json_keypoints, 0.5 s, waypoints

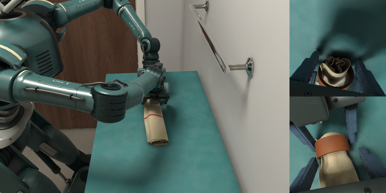R 467 96 32, 0 59 -81, 100 -1 0, 78. L 462 137 20, 2 -37 -93, 100 1 1, 68. Base. Camera 451 -951 679, -2 86 -51, 100 0 -3
{"right": {"points": [466.7, 25.2, 128.9, 418.4, 96.0, 31.8, 516.0, 95.3, 31.7]}, "left": {"points": [459.7, 182.4, 131.5, 505.7, 137.7, 20.9, 417.5, 137.2, 19.6]}, "base": [0.0, 0.0, 0.000]}

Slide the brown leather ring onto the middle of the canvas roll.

{"right": {"points": [462.3, 38.1, 128.1, 413.3, 108.4, 31.0, 510.9, 108.6, 30.9]}, "left": {"points": [454.8, 200.8, 132.0, 500.8, 156.0, 21.5, 412.6, 155.5, 20.1]}}
